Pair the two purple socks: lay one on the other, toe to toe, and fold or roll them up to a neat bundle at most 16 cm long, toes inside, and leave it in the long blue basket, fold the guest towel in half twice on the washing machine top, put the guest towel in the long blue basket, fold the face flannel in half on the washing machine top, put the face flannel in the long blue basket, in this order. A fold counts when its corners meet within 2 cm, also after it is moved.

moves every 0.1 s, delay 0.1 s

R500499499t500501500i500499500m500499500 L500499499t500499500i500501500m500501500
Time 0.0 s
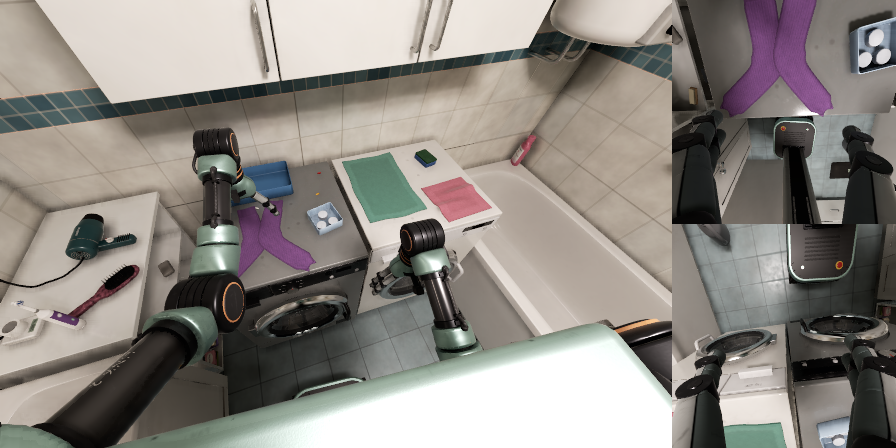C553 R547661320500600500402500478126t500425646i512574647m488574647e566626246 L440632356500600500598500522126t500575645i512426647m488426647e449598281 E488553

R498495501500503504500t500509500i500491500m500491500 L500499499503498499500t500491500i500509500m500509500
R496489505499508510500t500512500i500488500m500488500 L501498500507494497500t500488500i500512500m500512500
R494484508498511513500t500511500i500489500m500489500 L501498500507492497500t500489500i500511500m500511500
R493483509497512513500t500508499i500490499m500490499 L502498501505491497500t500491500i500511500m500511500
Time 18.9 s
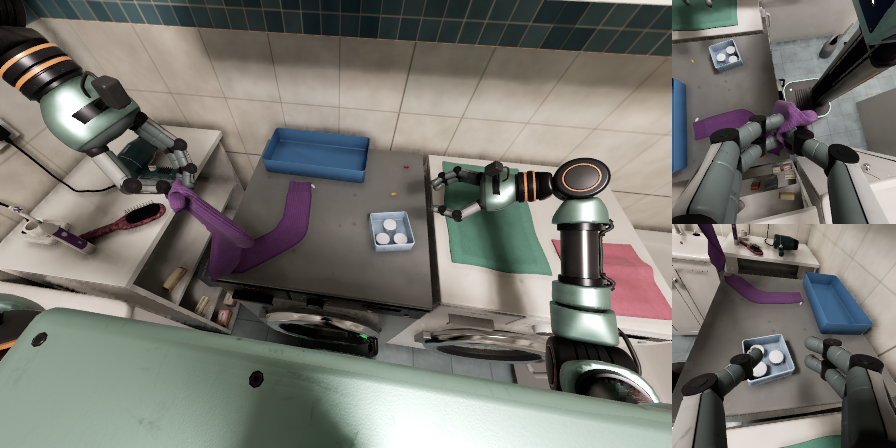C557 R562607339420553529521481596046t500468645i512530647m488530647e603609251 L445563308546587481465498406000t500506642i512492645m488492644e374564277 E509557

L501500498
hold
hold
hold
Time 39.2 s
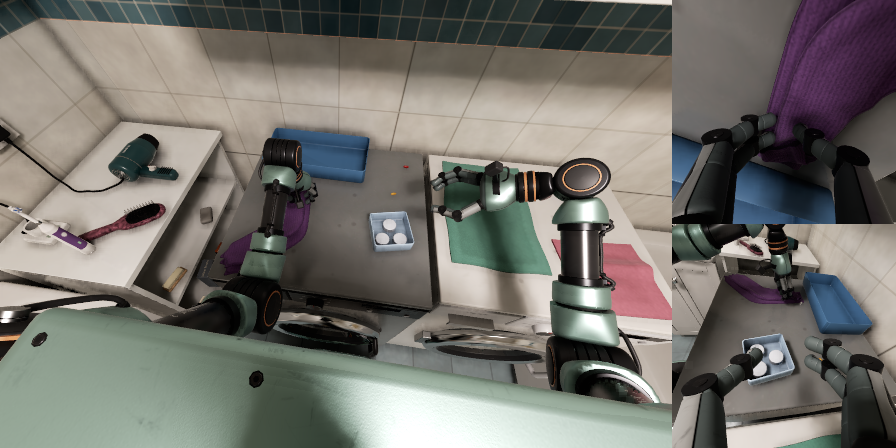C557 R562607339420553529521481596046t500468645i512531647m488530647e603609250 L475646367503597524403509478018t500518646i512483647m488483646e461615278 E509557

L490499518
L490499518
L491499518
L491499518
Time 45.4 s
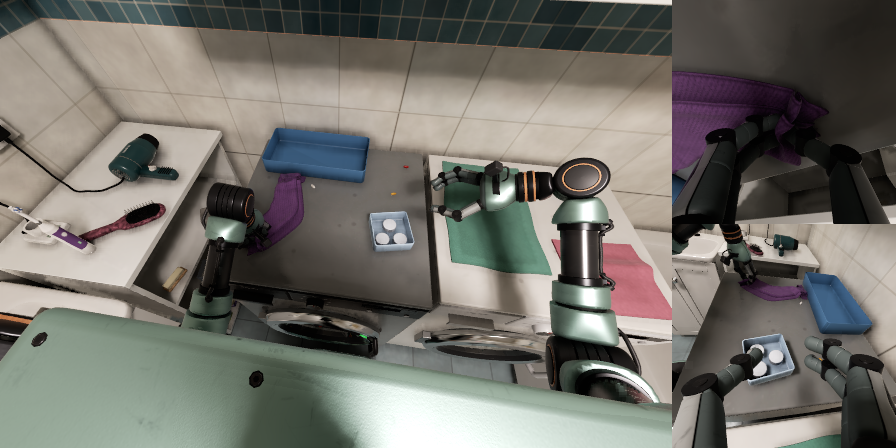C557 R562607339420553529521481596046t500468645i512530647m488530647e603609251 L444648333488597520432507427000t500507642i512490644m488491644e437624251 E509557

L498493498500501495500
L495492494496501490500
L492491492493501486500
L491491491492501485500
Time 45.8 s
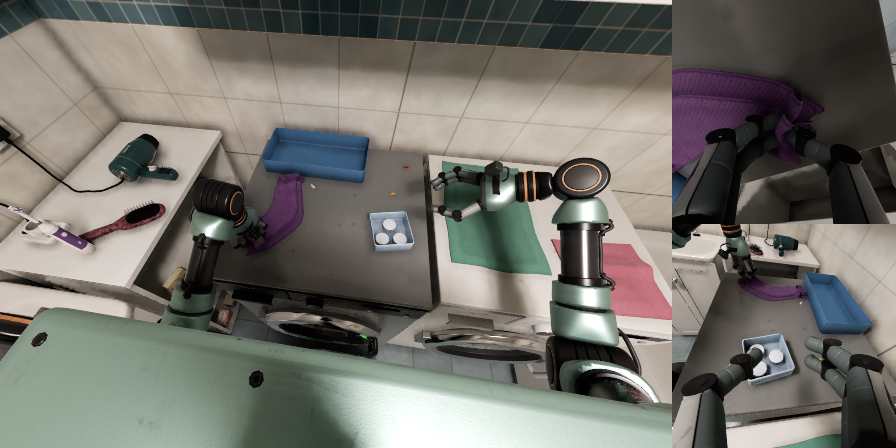C557 R562607339420553529521481596046t500468645i512530647m488530647e603609251 L443645332498598517432511427000t500507642i512490644m488491644e427622252 E509557

L490492487491501486500
L488492480491501488500i500516493
L486492475493501492500
L485494471495501496500
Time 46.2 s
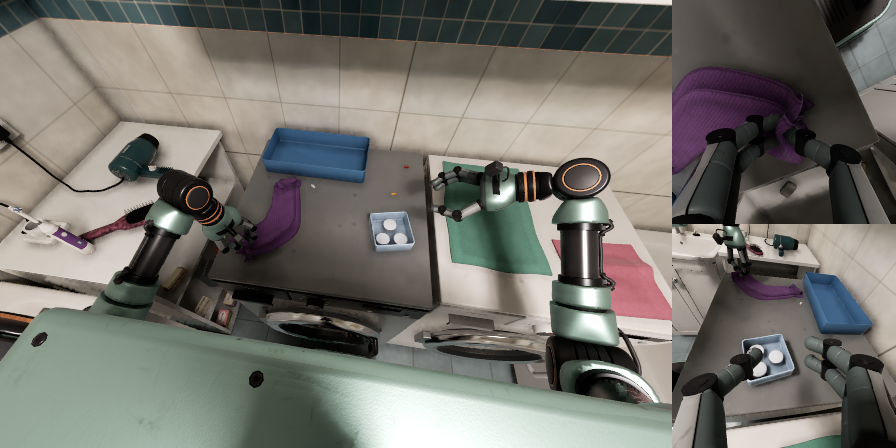C557 R562607339420553529521481596046t500468645i512530647m488530647e603609250 L439642325516599505434515427000t500507642i512490644m488491644e401611254 E509557

L486495470496500498500t500480489
L487496473496500499500
L488496476496501500500
L493498485i500517492
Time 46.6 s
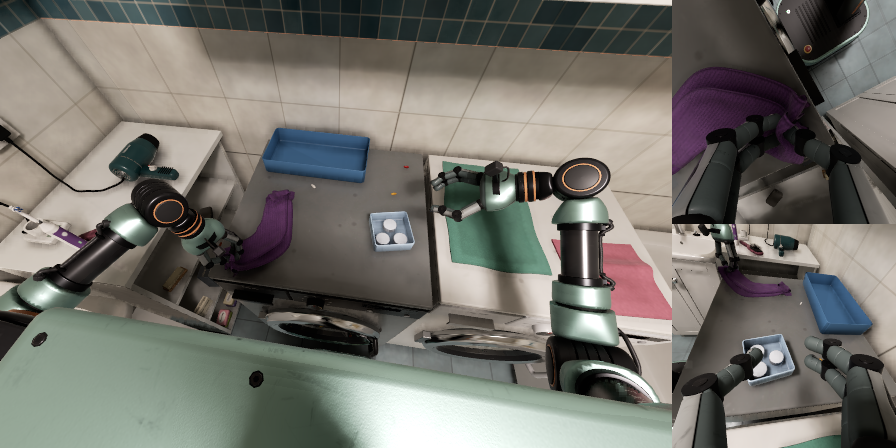C557 R562607339420553529521481596046t500468645i512530647m488530647e603609251 L433640314518598499434512426000t500507642i512490644m488491644e379590249 E509557

Lm500517492
hold
hold
hold
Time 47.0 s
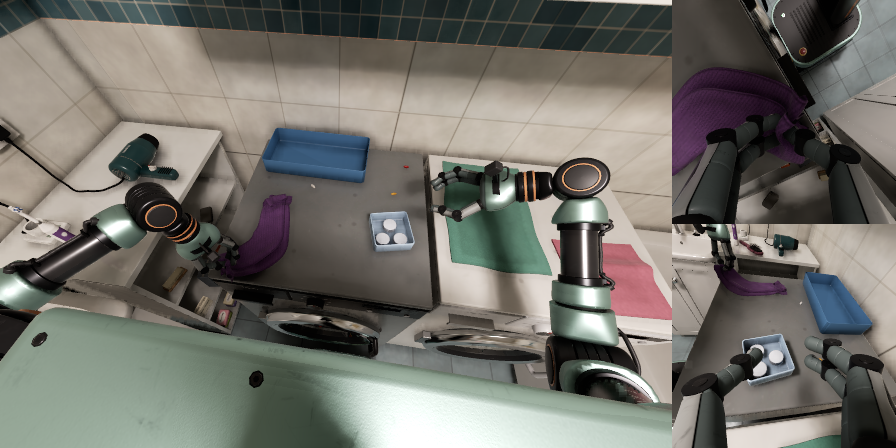C557 R562607339420553529521481596046t500468645i512530647m488530647e603609251 L432640311518598498433511426000t500507642i512490644m488491645e373579250 E509557

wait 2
L506485506501496501500
L514472513502492501500
L518466518502490501500
L519468519502489500500
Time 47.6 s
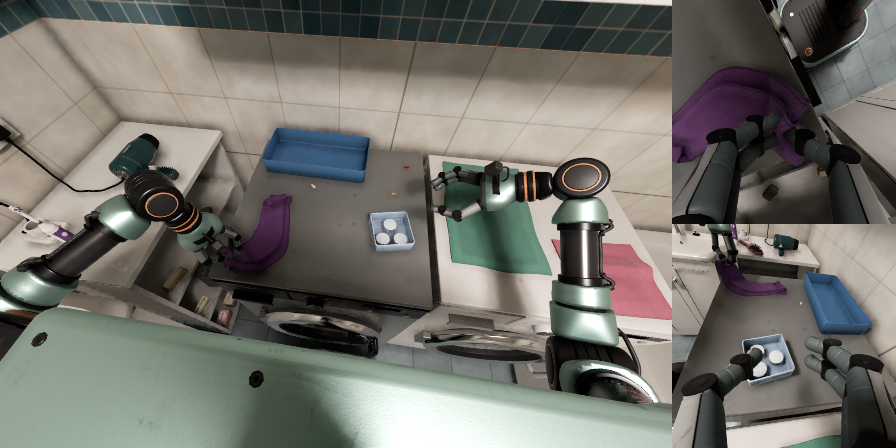C557 R562607339420553529521481596046t500468645i512531647m488530647e603609251 L436633315517598501439512422000t500507642i512490644m488491645e376585252 E509557

L521469521503488497500
L522472522503487494500
L521479526503485492500
L521488530504484491500
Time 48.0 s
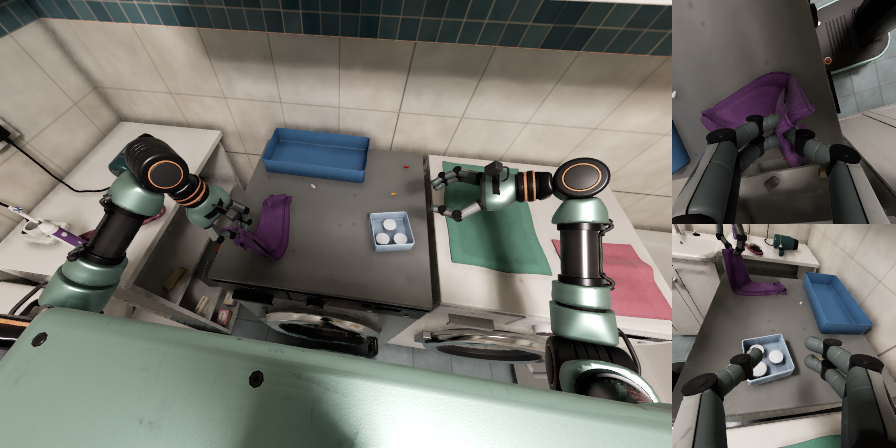C557 R562607339420553529521481596046t500468645i512530647m488530647e603609251 L445620325522597508455518412000t500507642i512490644m488491645e390601262 E509557

L517502532503484493500
L513513532502485496500
L510519530501487498500
L509522527500488500500
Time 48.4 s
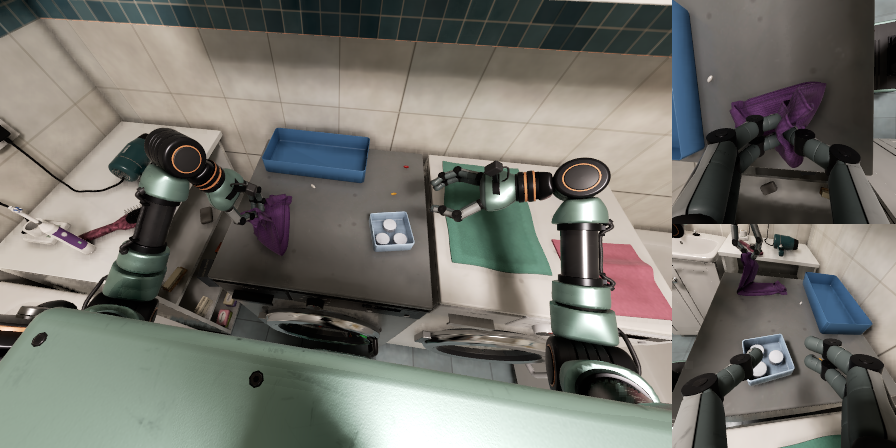C557 R562607339420553529521481596046t500468645i512530647m488530647e603609251 L452623340528595517478524405000t500507642i512490644m488491645e406610269 E509557

L507524522498490502500
L506524520497492503500
L504523517497493504500
L504522515496493505500
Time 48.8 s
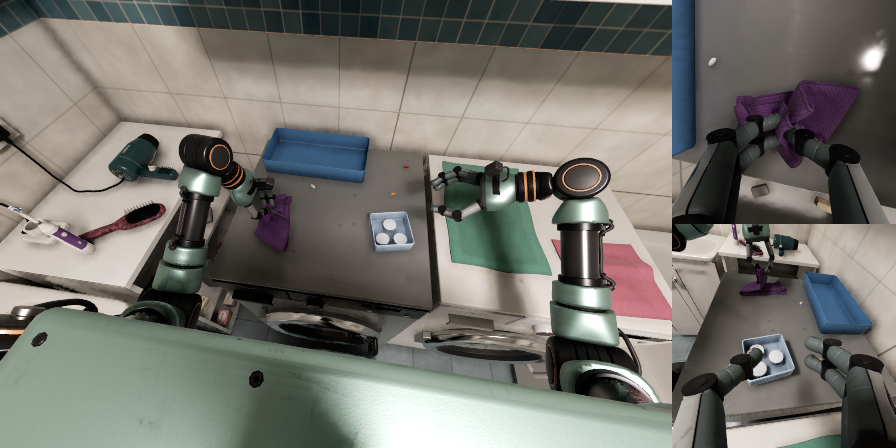C557 R562607339420553529521481596046t500468645i512530647m488530647e603609250 L455633350523596517491519402000t500507642i512490644m488491645e423616272 E509557

L503522513495494505500
L504521512494496505500i500517493
L502513506t500489494i500510496m500510496
L500503501499499502500t500505500i500497500m500496500
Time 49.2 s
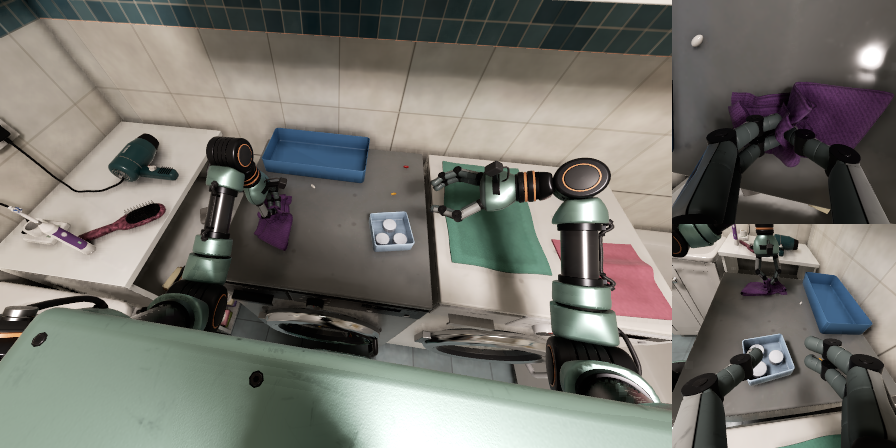C557 R562607339420553529521481596046t500468645i512530647m488530647e603609250 L456643355515598510497511401000t500507642i512490645m488491644e434617277 E509557

L499499499500499500500t500517503i500487502m500487502
L499496499t500511503i500493502m500492502
L499484498504500496500t500518503i500486502m500485502
L499471497507500493500t500514501i500487501m500487501
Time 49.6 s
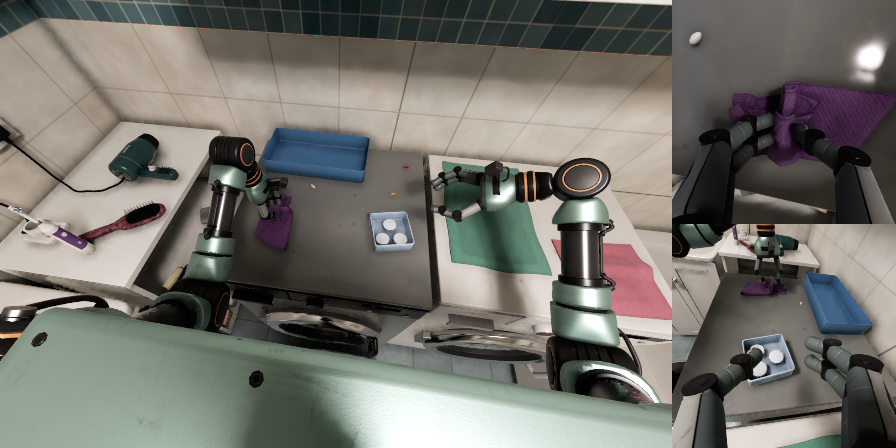C557 R562607339420553529521481596046t500468645i512530647m488530647e603609250 L456642355516598510498511401020t500519645i512482646m488482646e436616277 E509557

L498465489506503491500t500511500i500489500
L496468480503508490500
L496478474500511490500
L497488472498513492500
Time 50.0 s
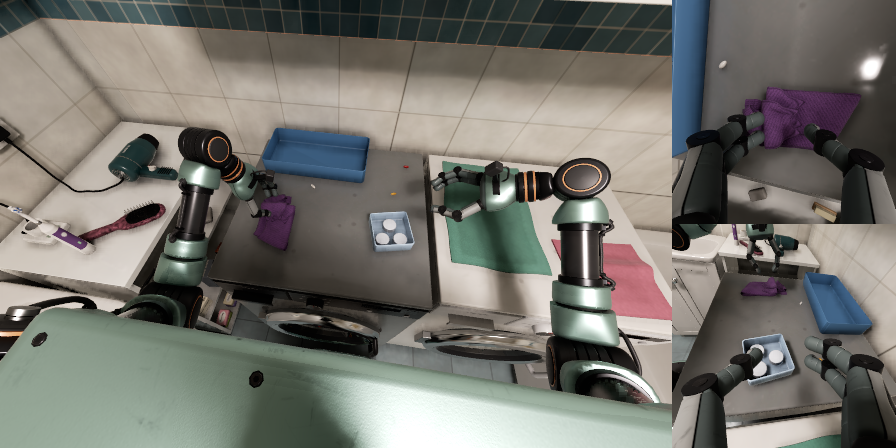C557 R562607339420553529521481596046t500468645i512531647m488530647e603609250 L455629350529594516493519402044t500531645i512470647m488470647e423615275 E509557

L497492472497514493500
L498492472497514493500
L497492471498514493500
L497493472498513494500
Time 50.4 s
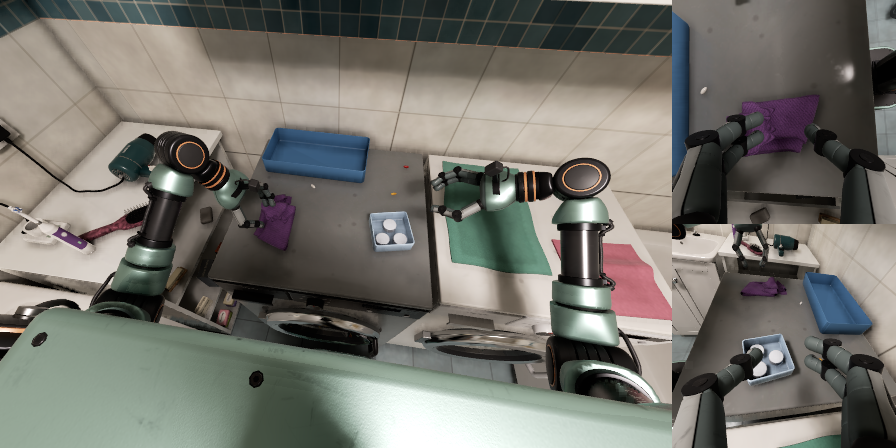C557 R562607339420553529521481596046t500468645i512530647m488530647e603609250 L455625338541591506475517405044t500531645i512470647m488470647e408611270 E509557

L498495482499508496500
L500498493
hold
hold
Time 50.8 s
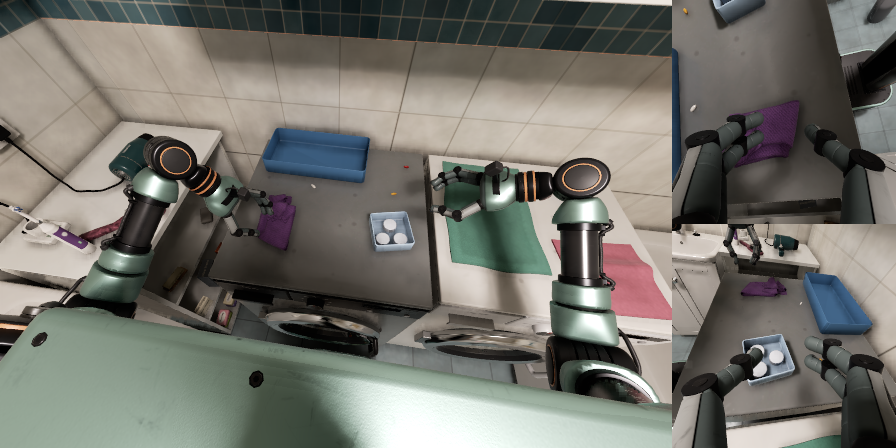C557 R562607339420553529521481596046t500468645i512530647m488530647e603609251 L455624332545589501467518407044t500531645i512470647m488470647e400607266 E509557

hold
hold
L503521506497504501500
L508542513495508501500
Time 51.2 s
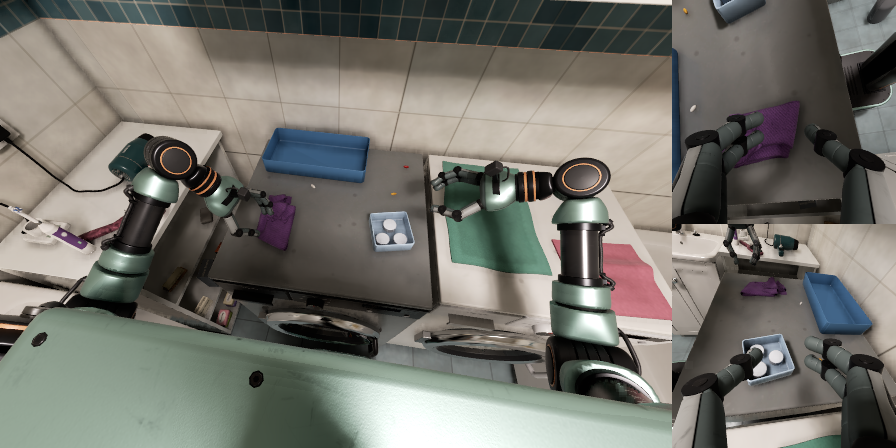C557 R562607339420553529521481596046t500468645i512530647m488530647e603609251 L455624332545589500466517407044t500531645i512470647m488470647e400607266 E509557

L511547513495509501500
L509541510496507502500
L504530504497504502500
L501519500
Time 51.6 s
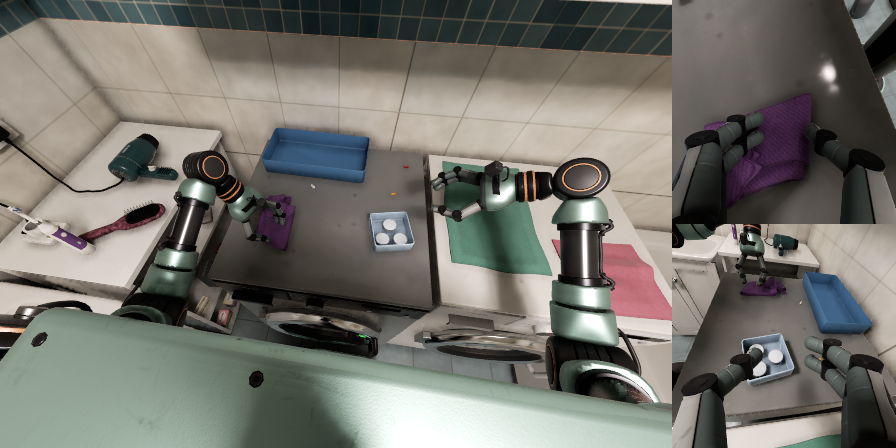C557 R562607339420553529521481596046t500468645i512530647m488530647e603609250 L458644337543589488456509411044t500531645i512470647m488470647e417615269 E509557

L499509499
hold
hold
hold
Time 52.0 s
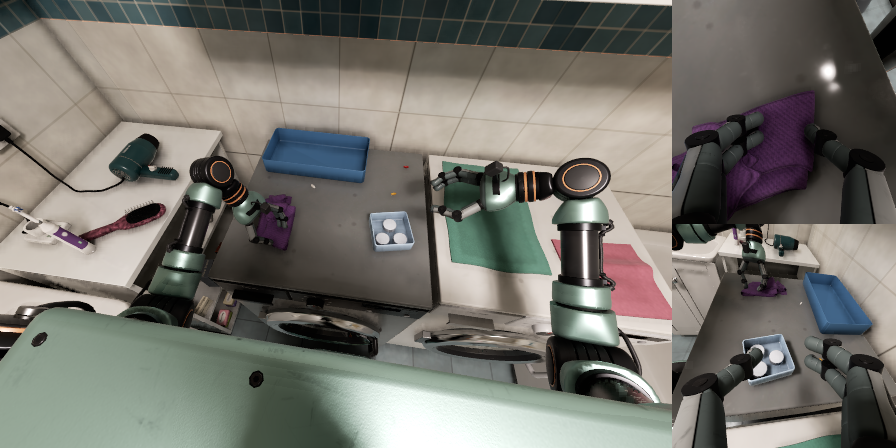C557 R562607339420553529521480596046t500468645i512530647m488530647e603609251 L458647338543590488455509411044t500531645i512470647m488470647e420616270 E509557

hold
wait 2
L499500498500500500500t500496500i500504500m500504500
Lt500488500i500512500m500512500
L499500499501500500500i500512500
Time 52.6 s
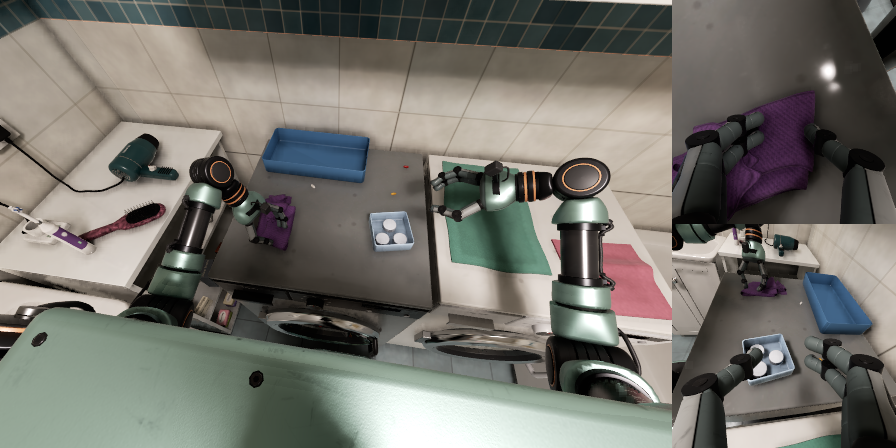C557 R562607339420553529521481596046t500468645i512530647m488530647e603609251 L458647338543590488455510411041t500530645i512471647m488471647e420616269 E509557

L499500499501500499500t500488500i500512500m500512500
L499501498501500499500t500494499i500505499m500505499
L499501498501499499500t500484494i500513496m500513496
L499500497502499499500t500475488i500520492m500522492
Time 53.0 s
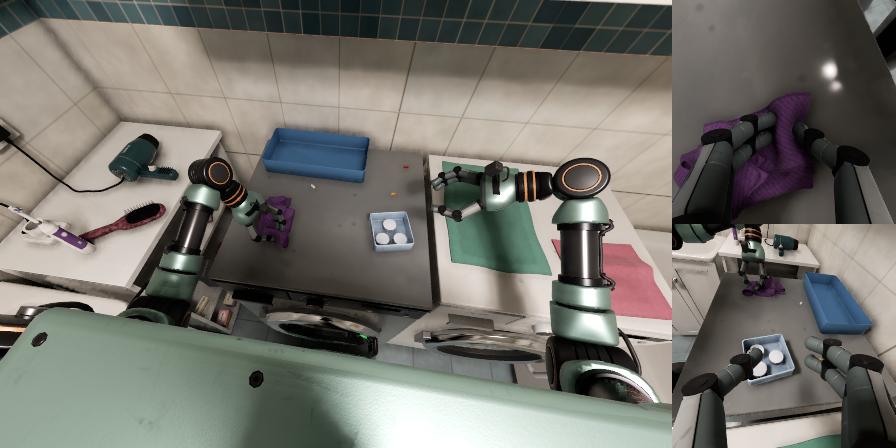C557 R562607339420553529521481596046t500468645i512530647m488530647e603609251 L458647338544589490455512412018t500517645i512483646m488480646e419616269 E509557

L499500498502500499500t500476488i500520492m500522492
Lt500483492i500514494m500517494
Lt500487494i500511496m500513496
Lt500485493i500513495m500514495
Lt500480490i500517493m500518493
Lt500479489i500518492m500518492
L499500498t500479488m500519492
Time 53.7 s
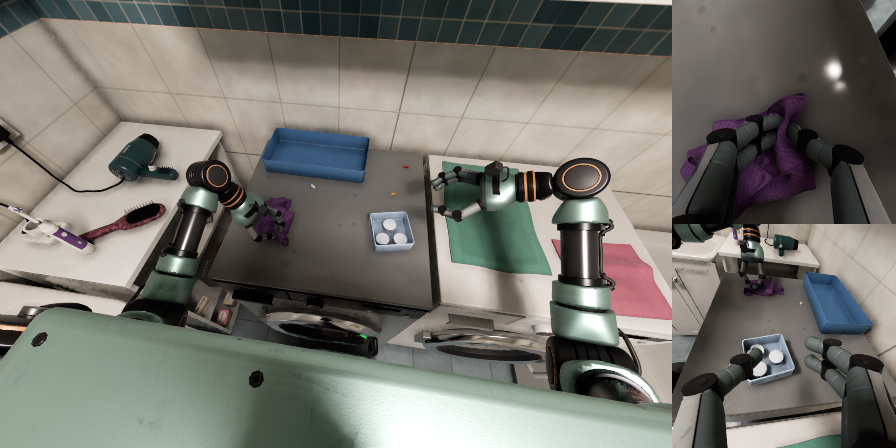C557 R562607339420553529521481596046t500468645i512531647m488530647e603609251 L458647337545589492455515412004t500509643i512490645m488487645e418616267 E509557

Lt500479488
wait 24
L499498499500499499500
L499495499501499499500
L500491499503496502500i500519491
L500488501505494506500t500478488m500519491
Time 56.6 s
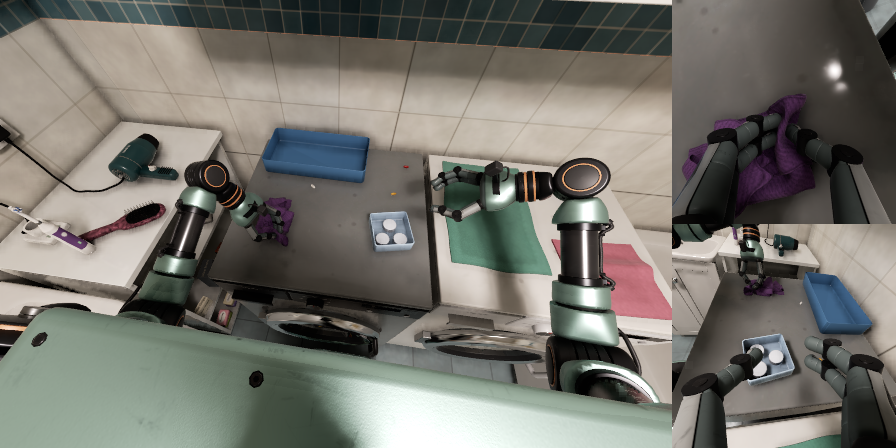C557 R562607339420553529521481596046t500468645i512530647m488530647e603609250 L458646337545589493456516412004t500509643i512490645m488487645e416616266 E509557

L501486501506493508500
L501486501506493509500
L501486502506493509500
L501486503507493508500
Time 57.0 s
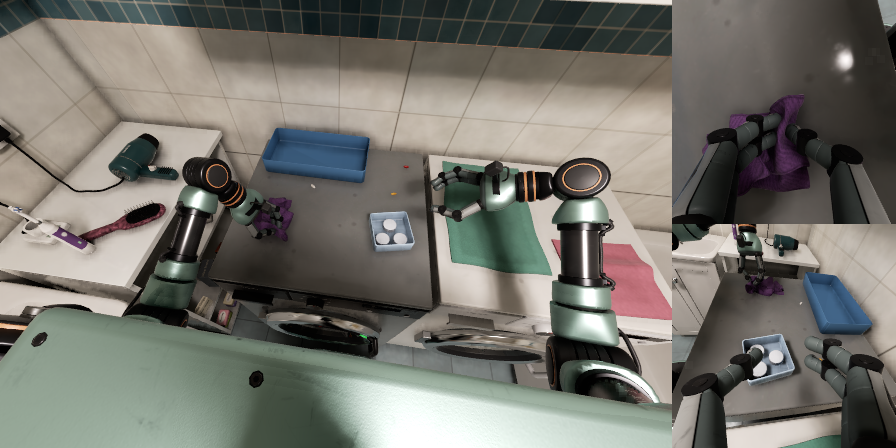C557 R562607339420553529521481596046t500468645i512530647m488530647e603609251 L458641338536593504463518409004t500509643i512489645m488487646e419617265 E509557

L500484507507491506500
L500482513506488504500
L500483520503485501500
L500488524500484499500
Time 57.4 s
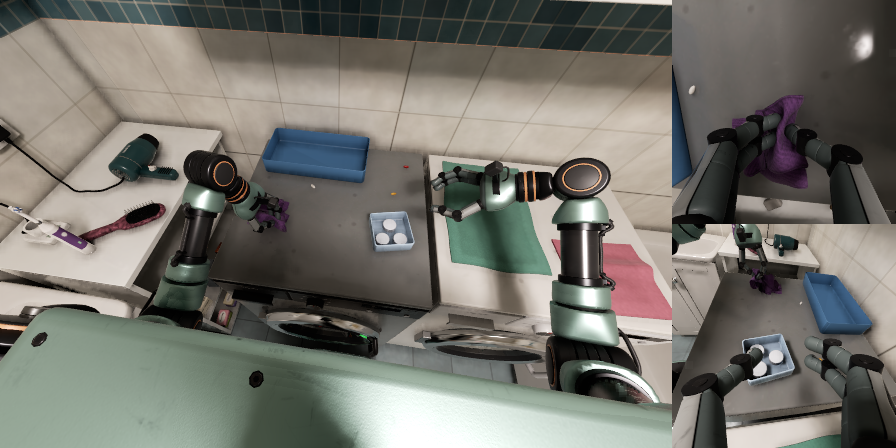C557 R562607339420553529521481596046t500468645i512530647m488530647e603609251 L458635342526595517473524407004t500509643i512489645m488487646e425619266 E509557

L499498525498483500500
L499506524496483502500
L500510522495483503500
L501511520495485504500
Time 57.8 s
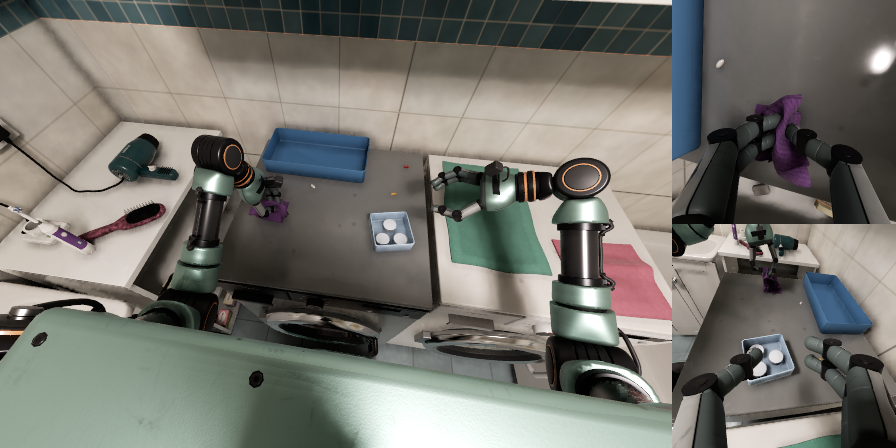C557 R562607339420553529521481596046t500468645i512530647m488530647e603609250 L458633353520596520497521402003t500509643i512489645m488487646e432617274 E509557

L501508511497491502500
L500502503
L498499499500499500500
hold
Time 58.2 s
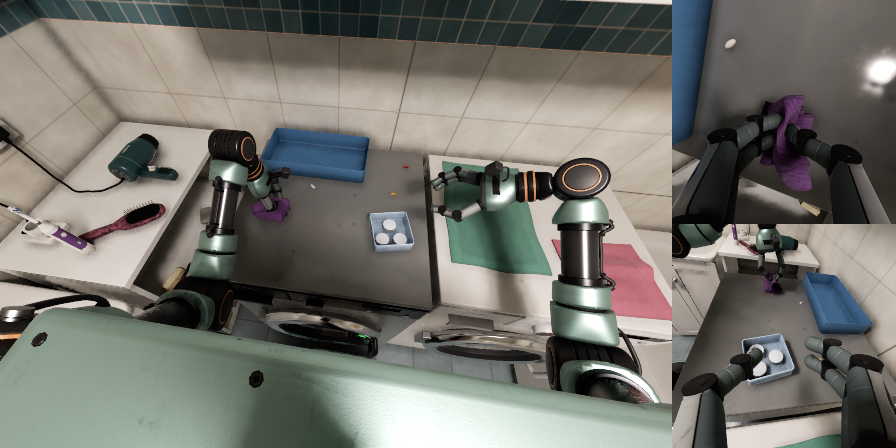C557 R562607339420553529521481596046t500468645i512530647m488530647e603609250 L458637358515597517511516402003t500509643i512489645m488487646e437616278 E509557

hold
hold
hold
hold
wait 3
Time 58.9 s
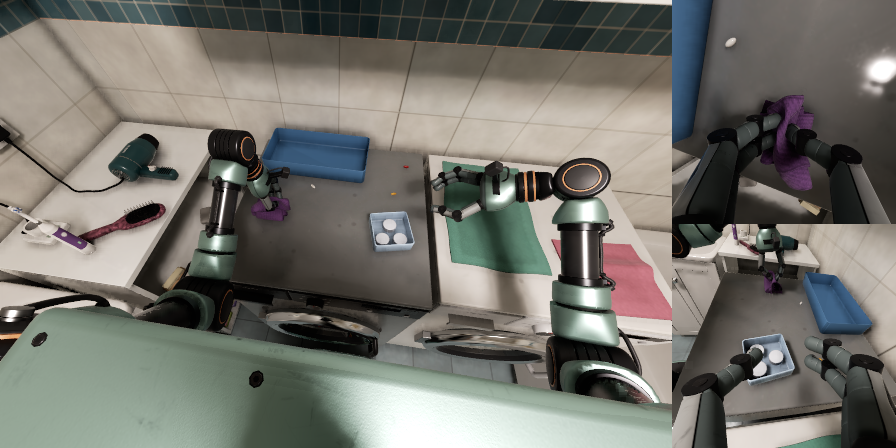C557 R562607339420553529521481596046t500468645i512530647m488530647e603609250 L458637359515597517511516402003t500509643i512489645m488487646e437616279 E509557

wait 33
L500502503503500501500
L500505507505499503500
L500506508506499503500
L501506508505499503500t500479488i500519491
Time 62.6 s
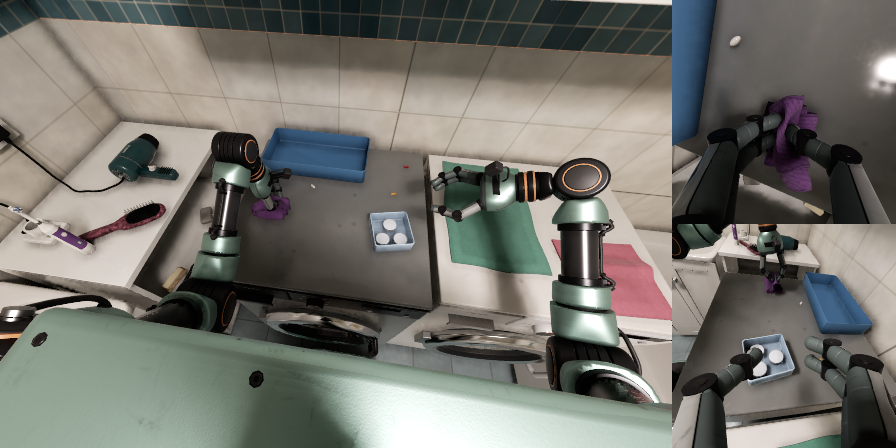C557 R562607339420553529521481596046t500468645i512530647m488530647e603609250 L458638361512597522511520403003t500509643i512489645m488487646e439617278 E509557

L501504505504499502500t500489494i500510495m500511495
L500501502t500507500i500494499m500495499
Lt500521503i500482501m500484501
Lt500523503i500480501m500482501
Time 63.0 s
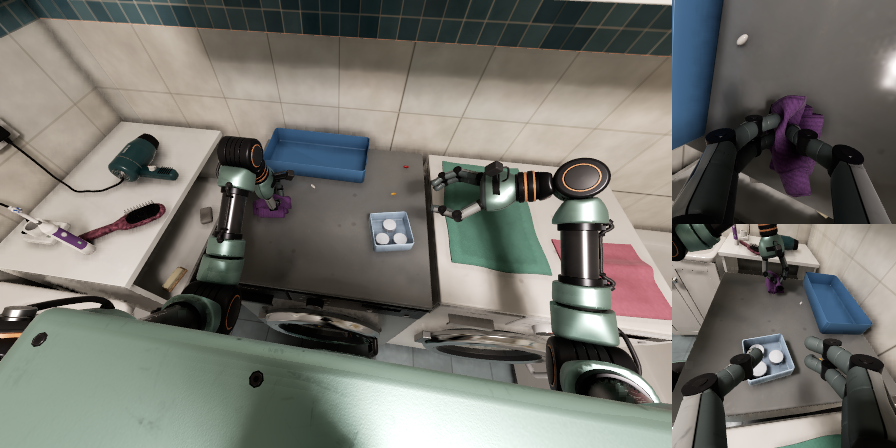C557 R562607339420553529521481596046t500468645i512530647m488530647e603609250 L458640363509596526511525404008t500511643i512487645m488485645e441617276 E509557

Lt500522502m500485501
L499499499501500499500t500509500i500493500m500493500
Lt500502500i500498500m500498500
L499498499501500499500t500503500i500495500m500495500
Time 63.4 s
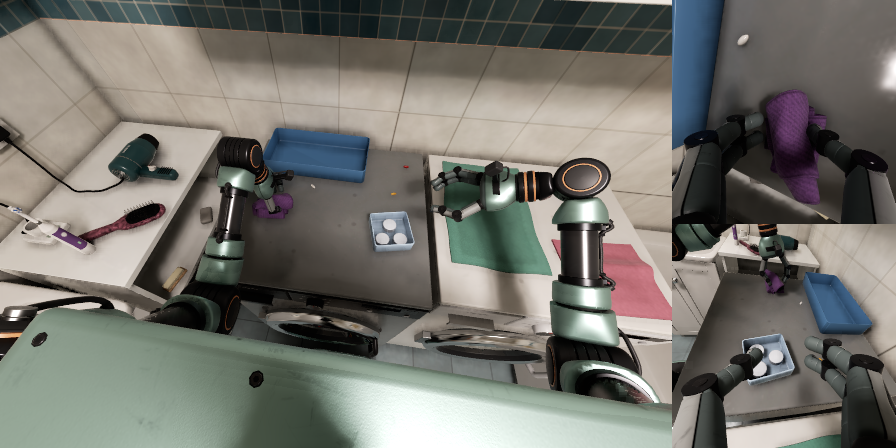C557 R562607339420553529521481596046t500468645i512530647m488530647e603609250 L458640363510596527512526404047t500534645i512470646m488469646e441618276 E509557

L499492498501500499500t500506500i500492500m500493500
L498485497502500499500t500504500i500495500m500495500
L498481497502501498500t500510500i500489500m500489500
L497480496501502497500t500516500i500483500m500483500
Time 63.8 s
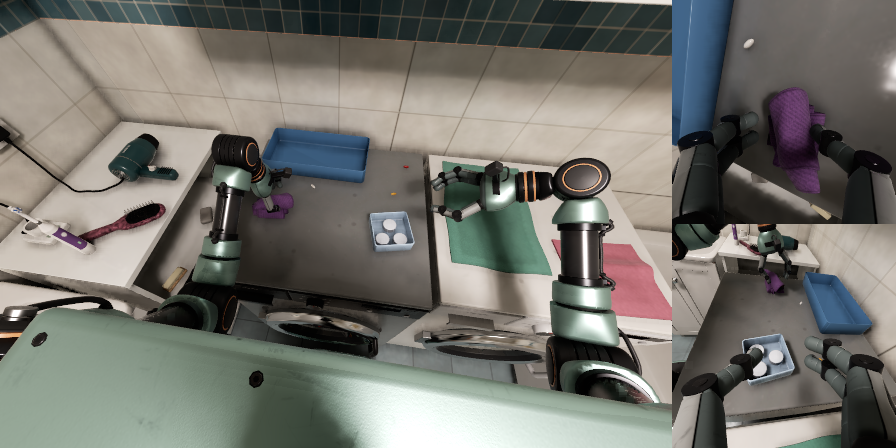C557 R562607339420553529521481596046t500468645i512531647m488530647e603609250 L458636363512595529512528405056t500538645i512464646m488464646e439617276 E509557

L496477495500503496500t500521500i500476500m500476500
L495475495499505495500t500520500i500479500m500480500
L495474495499506493500i500487500
L495476494499505493500
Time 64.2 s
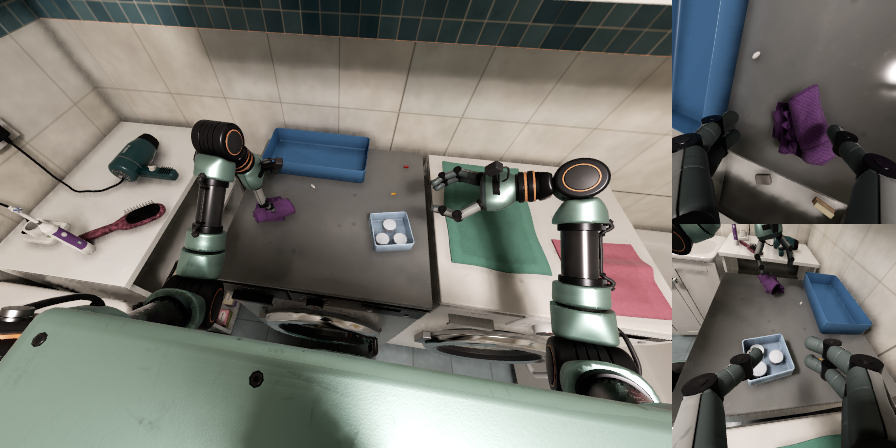C557 R562607339420553529521481596046t500468645i512531647m488530647e603609250 L456626361519594528508527404102t500560646i512440647m488440647e433615279 E509557

L496484495499503496500m500498500
hold
Lt500501500
hold
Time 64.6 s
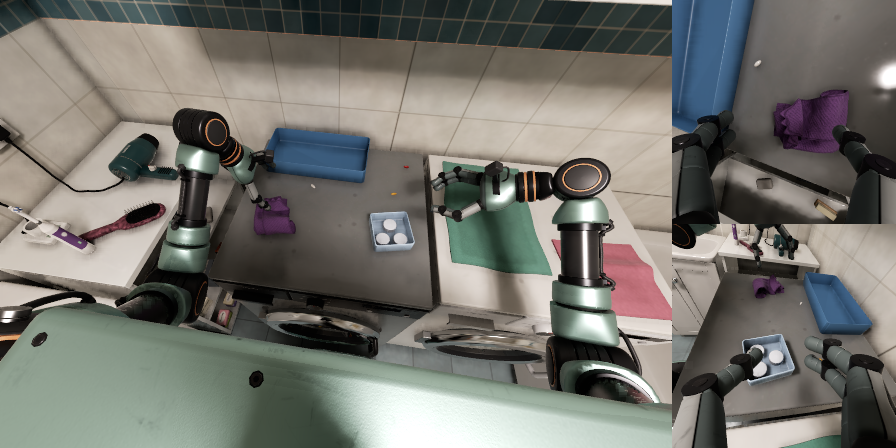C557 R562607339420553529521481596046t500468645i512531647m488530647e603609250 L455621360525593526506525403109t500563646i512437647m488437647e426612281 E509557

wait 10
Lt500499500
L499502499500499500500t500490500i500508500m500509500
L499505499500498501500t500488500i500511500m500512500
L499506500499497502500t500489500i500511500m500511500
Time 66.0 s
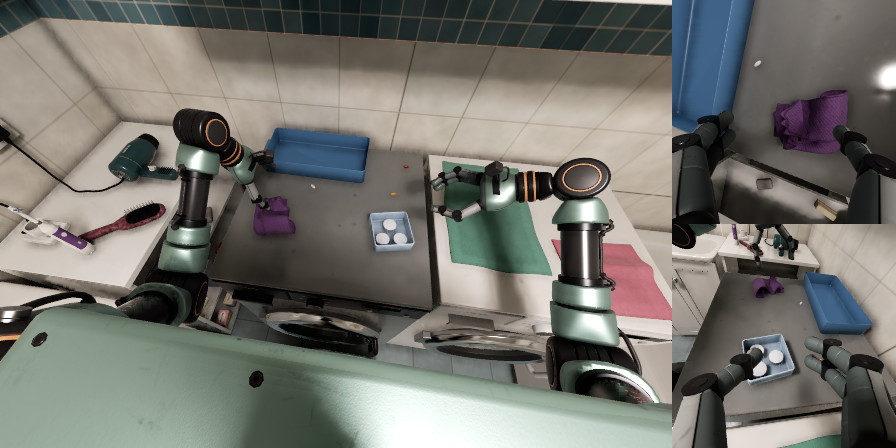C557 R562607339420553529521481596046t500468645i512530647m488530647e603609250 L455622360525593526506525403107t500562646i512438647m488439647e425613281 E509557

L499506500499497502500t500494500i500511500m500511500
L499506500499497502500t500496500i500511500m500512500
L500507500499497502500t500496500i500511500m500512500
L499506500499497502500t500494500i500511500m500511500
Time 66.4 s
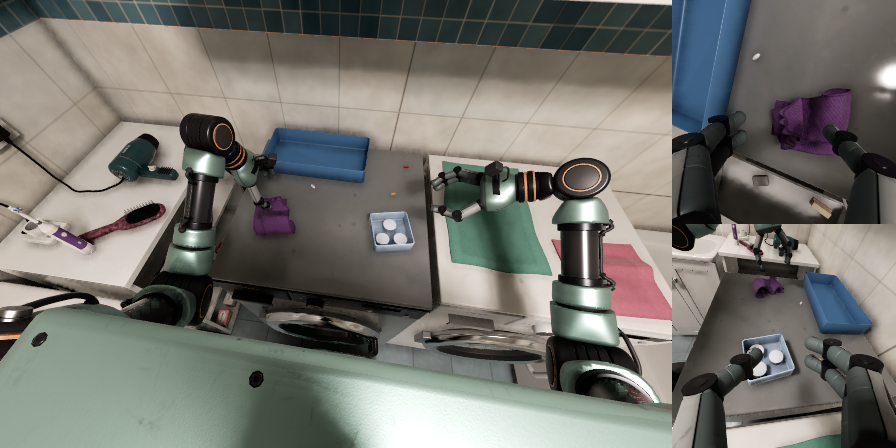C557 R562607339420553529521481596046t500468645i512530647m488530647e603609250 L455625360521594526510524403081t500551646i512452647m488453647e428614280 E509557

L499506500499497503500t500492500i500505500m500505500
L499506500499497503500t500491500i500505500m500504500
L499506500500497502500t500491500i500503500
L499506500500497502500t500499500i500505500m500504500
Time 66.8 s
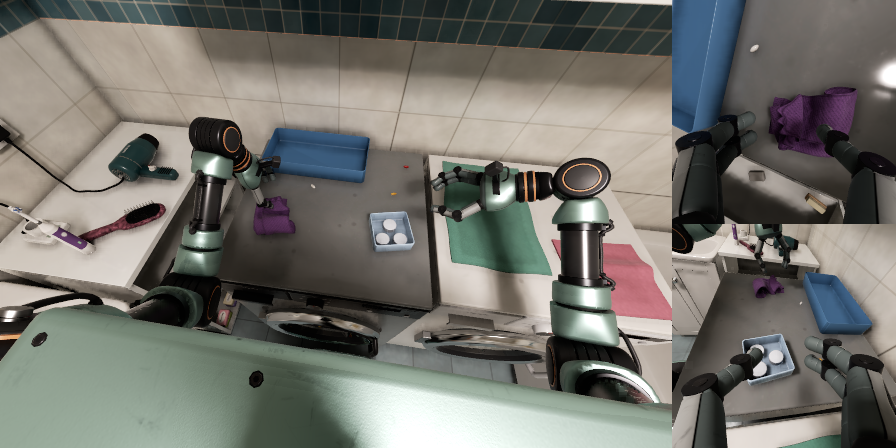C557 R562607339420553529521481596046t500468645i512530647m488530647e603609250 L455628360516595525513523404065t500544646i512461647m488462647e432615280 E509557

L499507499499497503500t500490498i500511498m500511498
L500507499498497503500t500496499i500503499m500503499
L500506500499497503500t500498500i500498500m500498500
L499506500499497503500
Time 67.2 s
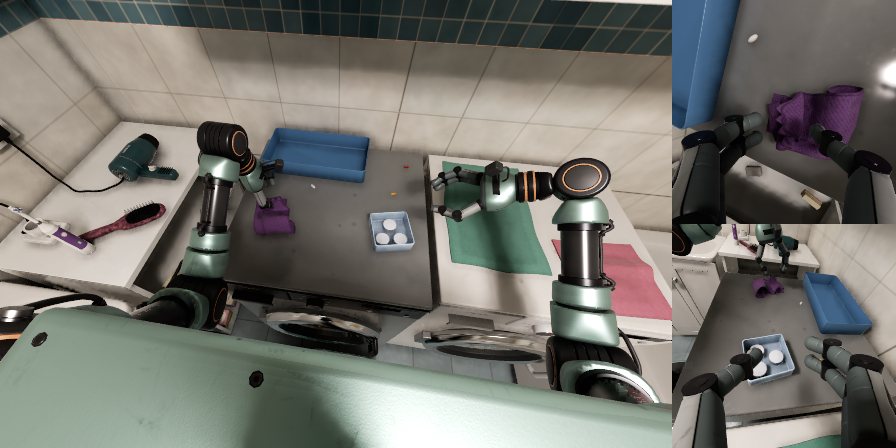C557 R562607339420553529521481596046t500468645i512531647m488530647e603609250 L454631361512596524517522404048t500535645i512469646m488470646e435615279 E509557

L499506500499497503500
L499506500498497504500
L499507500498497504500
L500509501494498504500
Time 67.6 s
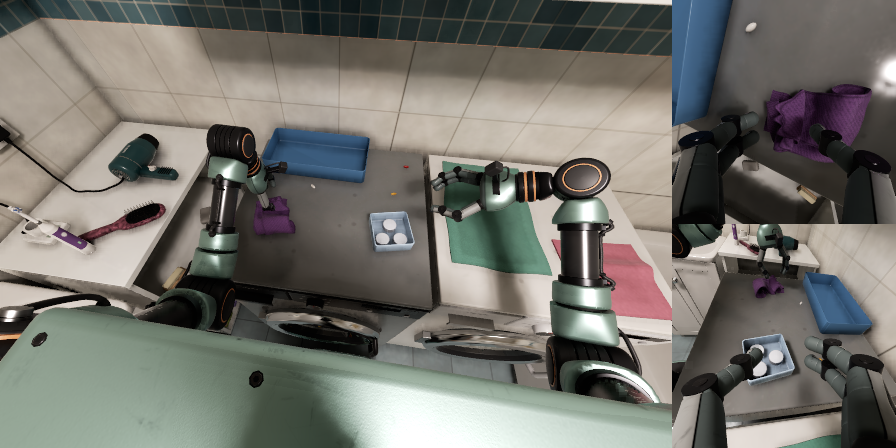C557 R562607339420553529521481596046t500468645i512530647m488530647e603609250 L454634361506597522520521404055t500537645i512464647m488465646e439616279 E509557

L500512501491499504500
L500513500492499504500
L500514499495500502500
L500514499498500501500
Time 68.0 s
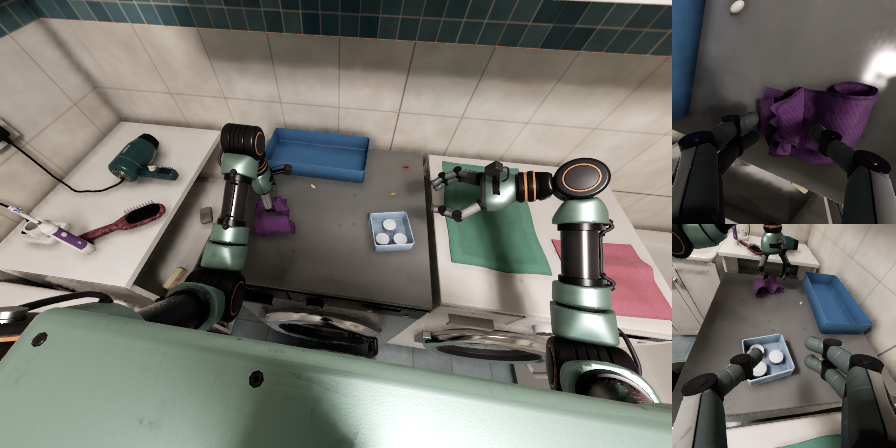C557 R562607339420553529521481596046t500468645i512531647m488530647e603609250 L454639361500599512521512403055t500537645i512464647m488465646e443614282 E509557

L499513499498500501500
hold
L500502500
L500500499
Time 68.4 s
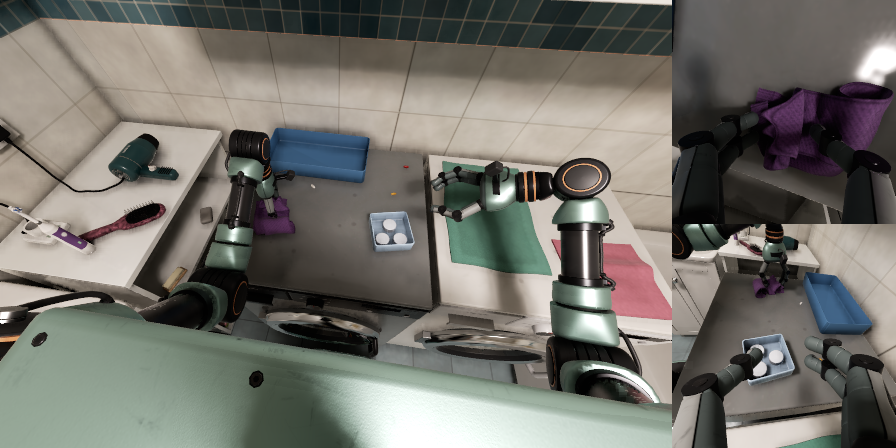C557 R562607339420553529521481596046t500468645i512530647m488530647e603609250 L454645361498600509521509403055t500537645i512464647m488465646e444614283 E509557

hold
hold
hold
Lt500496500i500504500m500504500
Lt500488500i500512500m500512500
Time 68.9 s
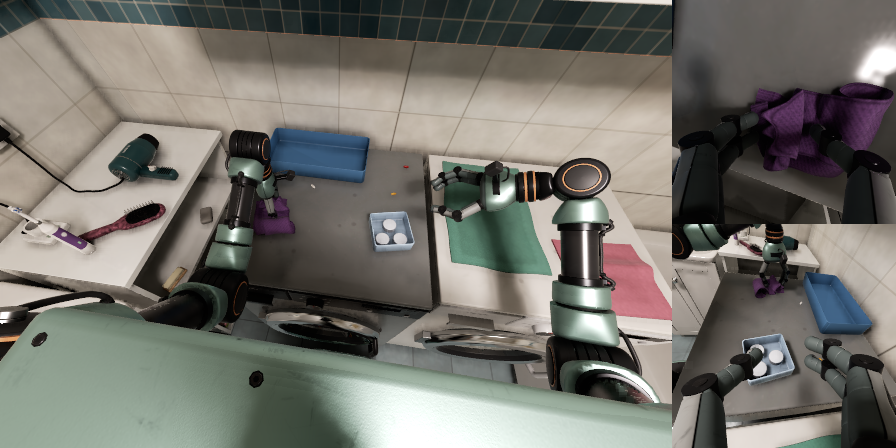C557 R562607339420553529521481596046t500468645i512530647m488530647e603609250 L454645361498600509521509403055t500537645i512464647m488465646e444615282 E509557

Lt500488500i500512500
Lt500488500i500512500m500512500
Lt500488500i500512500m500512500
Lt500494498i500505499m500504499
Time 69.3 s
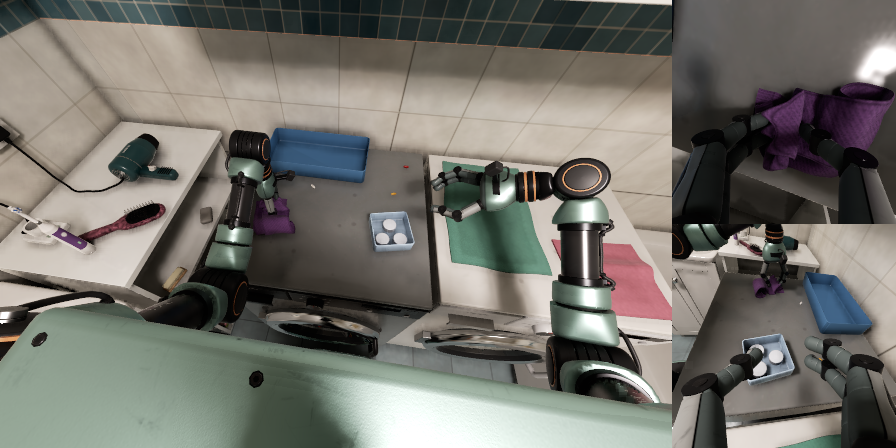C557 R562607339420553529521481596046t500468645i512530647m488530647e603609250 L454645361498600509521509403030t500524646i512477647m488477647e444615282 E509557

L499498499t500483494i500513496m500513496
Lt500474488i500520492m500520492
Lt500475488i500521492m500521492
Lm500515494
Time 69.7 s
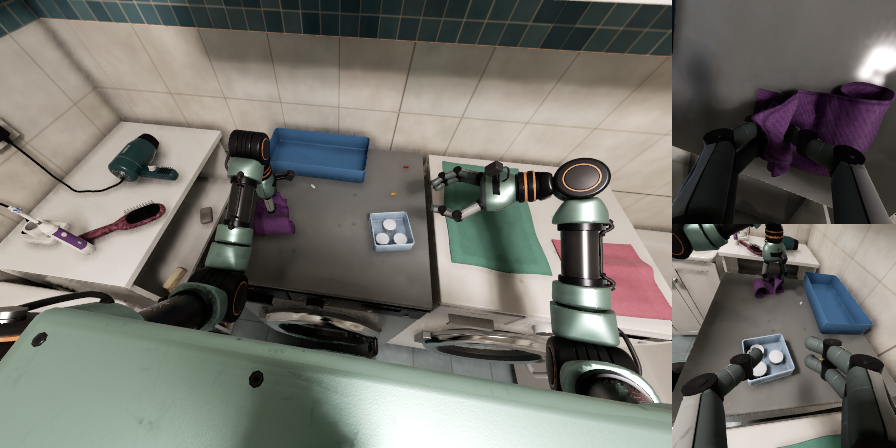C557 R562607339420553529521481596046t500468645i512530647m488530647e603609250 L454644361498600509521509403001t500508641i512490643m488489643e444615282 E509557

Lt500487494i500512496m500513496
Lt500489496i500510497m500510497
Lt500492497i500508498m500508498
L500498499t500489495i500510496m500510496
Lt500482490i500516493m500517493
Lt500480489i500517492m500517492
Lm500517492
